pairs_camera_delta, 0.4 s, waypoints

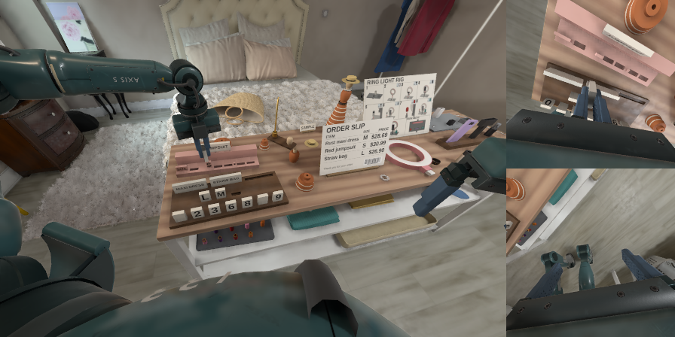R 323 73 269, 0 72 70, 96 20 -21, 110. L -145 -49 534, 0 71 70, 92 -27 27, 10. Base. Head 17 44. Camera 1142, 0 -72 -70

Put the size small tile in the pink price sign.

R: position x=+0 y=+0 z=+0 | L: position x=-38 y=-16 z=+23 rotation rx=-0.1 ry=-30.9 rz=-30.0 grip=-10 | base forward=+1 left=+0 turn_left=+0.0 | head pan=-0.4 tilt=-0.1
